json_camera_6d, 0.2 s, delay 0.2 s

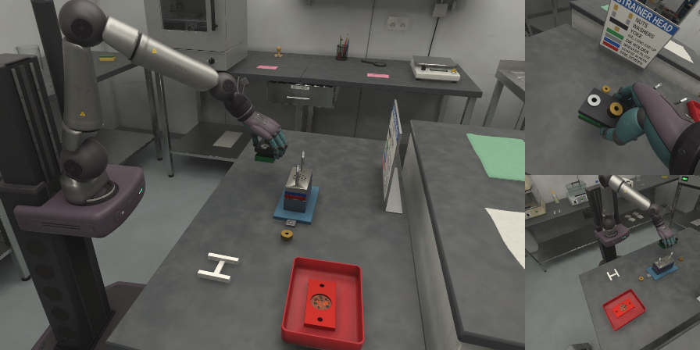R 17 -79 1117, 5 73 68, 97 13 -20, 50, tips 16 16 125, 21 81 126, 4 81 125, -13 81 121, -27 81 109. Base. Camera 573, 1 -87 -49
{"arm": {"position": [0.017, -0.079, 1.117], "rotation": [0.238, -0.671, 0.703, 0.970, 0.130, -0.204], "gripper": 0.050, "thumb": [0.016, 0.016, 0.125], "index": [0.021, 0.081, 0.126], "middle": [0.004, 0.081, 0.125], "ring": [-0.013, 0.081, 0.121], "little": [-0.027, 0.081, 0.109]}, "base": [0.000, 0.000, 0.000]}

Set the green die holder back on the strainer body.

{"arm": {"position": [0.031, -0.146, 1.050], "rotation": [0.235, -0.673, 0.702, 0.971, 0.129, -0.201], "gripper": 0.035, "thumb": [0.017, 0.056, 0.111], "index": [0.020, 0.058, 0.121], "middle": [0.004, 0.069, 0.123], "ring": [-0.012, 0.076, 0.121], "little": [-0.027, 0.080, 0.109]}, "base": [0.000, 0.000, 0.000]}
